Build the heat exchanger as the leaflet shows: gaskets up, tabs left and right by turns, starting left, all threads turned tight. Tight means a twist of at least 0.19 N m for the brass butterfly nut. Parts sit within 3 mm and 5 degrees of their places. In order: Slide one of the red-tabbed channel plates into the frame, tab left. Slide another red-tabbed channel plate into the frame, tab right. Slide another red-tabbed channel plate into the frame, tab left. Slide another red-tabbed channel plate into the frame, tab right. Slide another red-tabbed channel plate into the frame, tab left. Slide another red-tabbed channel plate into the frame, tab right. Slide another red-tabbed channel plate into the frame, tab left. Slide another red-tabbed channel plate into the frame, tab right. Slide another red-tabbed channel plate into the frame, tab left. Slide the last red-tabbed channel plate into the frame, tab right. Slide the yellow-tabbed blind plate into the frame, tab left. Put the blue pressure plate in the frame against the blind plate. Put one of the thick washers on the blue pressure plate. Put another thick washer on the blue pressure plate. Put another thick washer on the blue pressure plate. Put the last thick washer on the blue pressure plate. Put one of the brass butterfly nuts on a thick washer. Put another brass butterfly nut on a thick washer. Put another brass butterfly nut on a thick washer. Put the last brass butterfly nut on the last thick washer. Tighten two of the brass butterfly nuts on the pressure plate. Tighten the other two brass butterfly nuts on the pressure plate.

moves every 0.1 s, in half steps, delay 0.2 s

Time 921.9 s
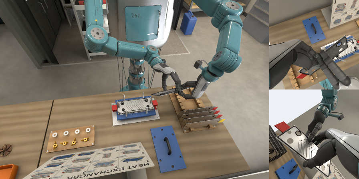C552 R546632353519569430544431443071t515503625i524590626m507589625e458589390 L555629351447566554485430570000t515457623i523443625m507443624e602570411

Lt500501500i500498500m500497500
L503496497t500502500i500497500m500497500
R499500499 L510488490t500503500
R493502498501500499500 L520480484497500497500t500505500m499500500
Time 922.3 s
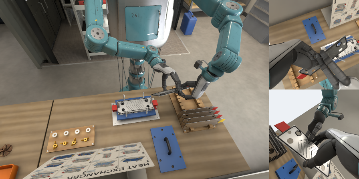C552 R546632353519569430544431443071t515503625i524589626m507589625e458589390 L556628351447566554485430570004t515459624i523441625m507441624e602570411

R473506498511504500500 L537482481486502491500t500505500i500501500m500501500
R448514497527512502500 L556492483475504482500t500504500i500501500m500500501
R415522495545520504500e434482491 L571516494458506470500t500503501
R388532493562526505500e414470490 L578540507443508463500
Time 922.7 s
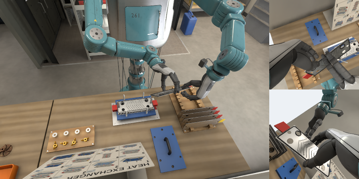C552 R543633353518571432544432441071t515503625i524589626m507589625e455589389 L560625348449569552484434573010t515464624i523439625m506440624e602568411

R374534489571528505500e405466496 L580554518437510460500
R376538491572528506500e409468503 L577556521436510459500
R397538493559524505500e432478507 L569556520439510461500
R424540495544518503500e453488509 L563556517443510466500
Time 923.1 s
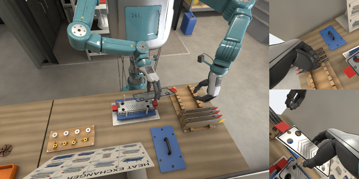C552 R518641352505596471530471409071t515503625i524589626m507589625e434583388 L580635348477596517475477594012t515467625i523440625m506439625e623567427

R452536496527512502500 L555564514453508470500
R477526497513506502500 L542574510464506476500
R492516500 L524568505478504485500
L511552500
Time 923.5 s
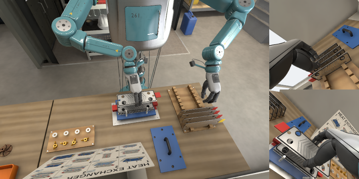C552 R503649352501600499520499402071t515503625i524589626m507589625e427582390 L593648351500598481481519596012t515467625i523440625m506439625e629578438

R500500500 L501528499
L501512499
hold
hold
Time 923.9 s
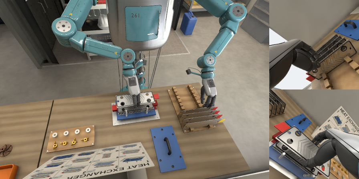C552 R502650352500600500519500402071t515503625i524589626m507589625e427582390 L595658351504597475483526595012t515467625i523440625m506439625e628583438

R500502500 L499506499
R500504500501500499500 L497514500
R500512500 L497524503500502500500
R500518497500502497500 L498530504
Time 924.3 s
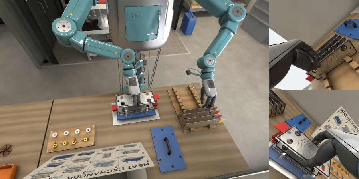C552 R502651352500600500519500402071t515503625i524589626m507589625e428583390 L596659350505597475483526595012t515467625i523440625m506439625e627584438

R500528500 L500528503503500500500e492506491
R500536500 L500522503510500502500t500496500i501499500
R500542500 L500510497517500503500t500494500
R500540500 L500502494521500502500t500494500
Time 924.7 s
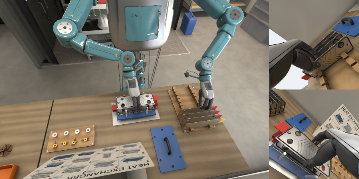C552 R503655352502600500519500402071t515503625i524589626m507589625e428585391 L595664351504597475483525595012t515467625i523440625m506439625e626586438

R500528500 L503498494517500500500t500494500
R499516501 L500498497510500502500t500498499m500501500
R500506500 Lt501494498i499504500m500504499
Lt501489496i499507499m500507498
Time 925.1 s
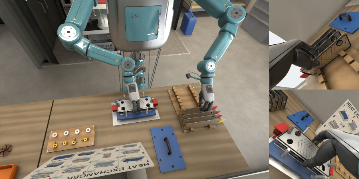C552 R502663352502600500519500402071t515503625i524589626m507589625e430589392 L595665351503599488483512598005t515460625i524439625m506440625e624582433

Lt502483493i498509497m499509496
hold
Li499507497m499508496
hold
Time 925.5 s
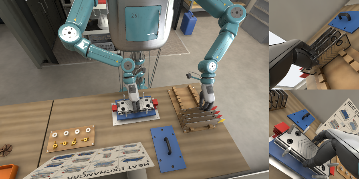C552 R503663352502600500519500402071t515503625i524589626m507589625e430590392 L595665351502599489483511598000t515456623i524442625m506442625e624582433

Rt501513500i499494500m500493499 L500496500
Rt500504500i500498500m500497500 L500488497503500500500
Rt500499500i500501500m500501500 L500476497507500502500
R500496500t500499500i500502500m500502500 L499454499513500502500
R500488500t500499500i500502500m500502500 L500430500514500503500
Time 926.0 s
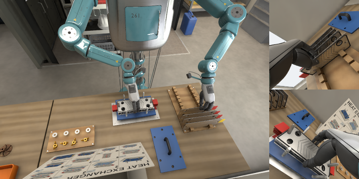C552 R503663352502600500519500402073t515502625i524590626m507589625e430590392 L595664351502600491483509598000t515456623i524443625m506443625e624580432

R500462500501502499500t500498500i500503500m500502500e493476493 L493408498511496506500e513438496
R501436499503506497500t500496500i500505500m500507500e489464488 L479398498508488509500e510442496
R503424494507518490500i500505500e492466488 L452414499507472519500e496462487
R507428490515534483500e497474491 L424442498508458531500e482486475
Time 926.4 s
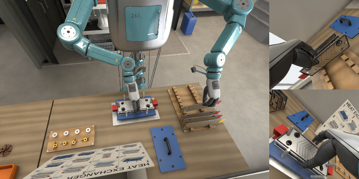C552 R503658352503600500518500402078t515500625i524593626m507592625e428585391 L594648350499600499481501598000t515456623i524442625m506443624e627568431

R513438482521550475500t500499500i500502500e506486492 L403462496509446538500e467502465
R515452478524560470500t500499500e511496495 L393472497510438543500e457510458
R515458478526564467500e513502496 L387478497510436546500e453516459
R516460479526564467500e514502498 L385478498510434546500e450518459
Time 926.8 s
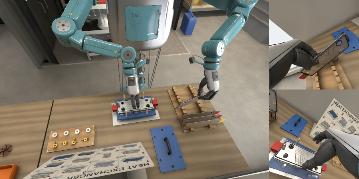C552 R505643349519598509490511401086t515497625i524598626m507598625e429582389 L576636350475597500451487586000t515456623i524442625m506443624e621567424

R516462482526564467500e514504498 L385478501510434546500e447520462
R516462482526564467500e514504498 L387478500509436544500e444522464
R516462482526564467500e514504498 L390480500507438543500e442524467
R516462482525564468500 L397482501507442540500e444522473
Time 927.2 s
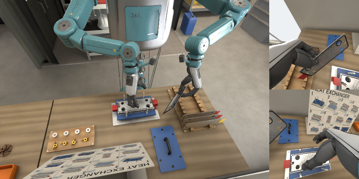C552 R510634345547587512452537420087t515496625i524598626m507598625e432582389 L551631349447584488425461554000t515456623i524442625m506443624e609571416

R517462484524562470500 L422486502506456533500
R516466488522558471500 L452490501504472521500
R513476490516544476500 L477494499501486510500
R510484493510526485500
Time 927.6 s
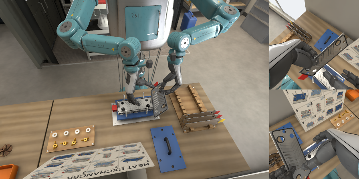C552 R514626341569572499435562457087t515496625i524598626m507598625e435584388 L531627348435570469424439523000t515456623i524442625m506443624e600575412

R504492496504512493500 L500500500t500486494i498508497m500507497
L501500501500500500500
hold
hold
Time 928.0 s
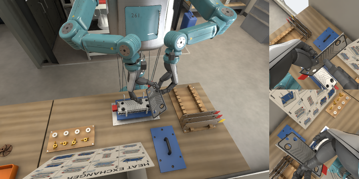C552 R516622340575566492435571473087t515496625i524598626m507598625e436584388 L529626348435568467425437519000t515456623i524442625m506443624e599576411

R504504502499500501500
R510510502499502501500
R521518502500502503500
R530524502498502504500
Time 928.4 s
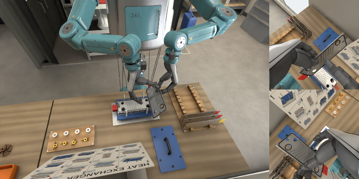C552 R517623340575566491434571473087t515496625i524598626m507598625e437585388 L529626348435568467424437519000t515456623i523442625m506443624e599576411

R530526502497502503500
R525524501499502501500
R516516499
R507508499
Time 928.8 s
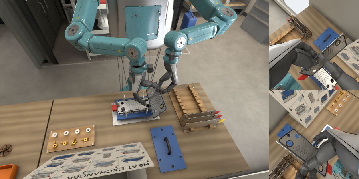C552 R522627340573567489433569473087t515496625i524598626m507598625e442586388 L529626348435568467424437519000t515456623i523442625m506443624e599576411

R504504499
hold
hold
hold
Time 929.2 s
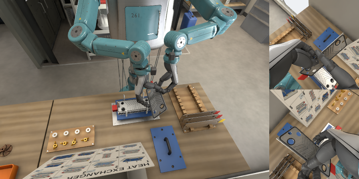C552 R524630340573567489432569474087t515496625i524598626m507598625e444587388 L529626348435568467424437519000t515456623i523442625m506443624e599576411

Rt500504500i500496500m499494500
Rt500510500i500490500m499489500
Rt500510500i500490500m500489500
Rt500508500i500497500m500495500
Rt500502500i500501500m500499500
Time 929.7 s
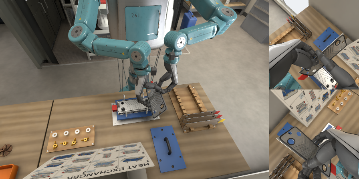C552 R524630340573567489432569474073t515502625i524590626m506590625e444587388 L529626348435568467424437519000t515456623i523442625m506443624e599576411

Rt500509500i499498500m500495499
Rt501516500i499493500m500491499
Rt501518500i499492500
Rt501519500i500490500m500489499
hold
Rm500489499
hold
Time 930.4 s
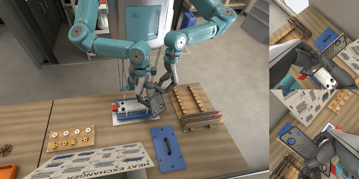C552 R524630340573567489432569474071t515503625i524589625m507589625e444587388 L529626348435568467424437519000t515456623i523442625m506443624e599576411

hold
L500502500t500493497i499504499m500503499
Lt500499500i500501500m500501500
Lt500501500i500499500m500499500
L500498500t500501500i500498500m500498500
Lt500501500i500497500m500498500
Lt500502500i500497500m500497500
R499500501 L510490505
